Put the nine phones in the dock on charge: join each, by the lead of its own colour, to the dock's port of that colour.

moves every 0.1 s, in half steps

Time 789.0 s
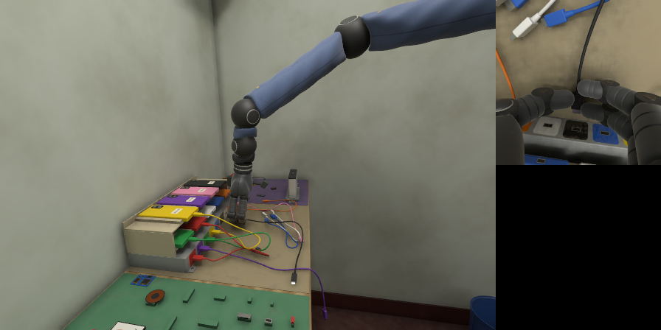C513 R486593445488599512480509402005t500483660i515508662m485514661e586449462

R471500501
Rm500491495
Rt500508495i500493495m500492496
hold
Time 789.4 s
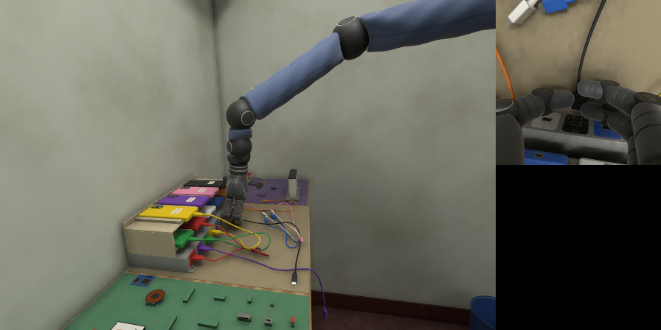C513 R484593445488599512480510402005t500483660i515508662m485514661e583451460

hold
hold
hold
hold
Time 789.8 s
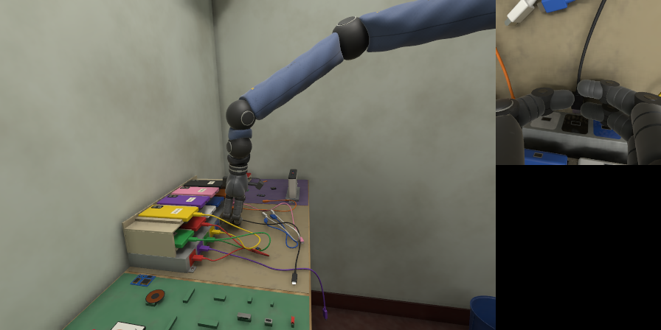C513 R483593445488598513480510402005t500483660i515508662m485514661e583451459

hold
R490496498503500508500
R478498500505498515500
R478498500502498512500
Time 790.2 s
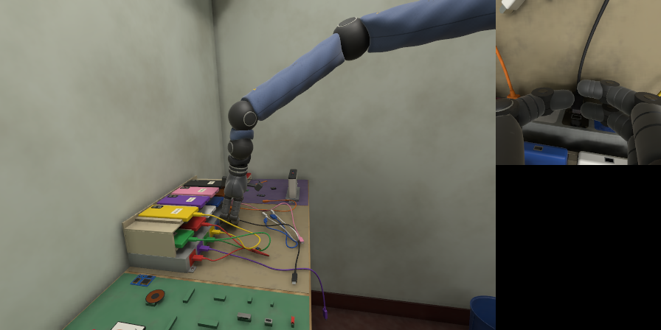C513 R480593446482597514480511403005t500483660i515508662m485514661e584451460

R483498499i500492495
R489496500
R494496498
R496496498t500509495
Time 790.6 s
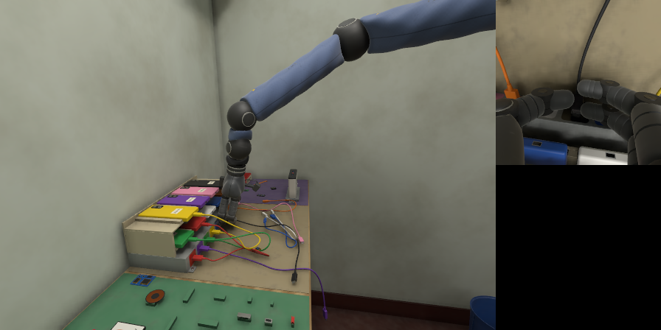C513 R478593446481597514480510403005t500483660i515508662m485514661e584452460

Rt500510495i500491495m500491496
Rt500511494i500491494m500490495
hold
hold
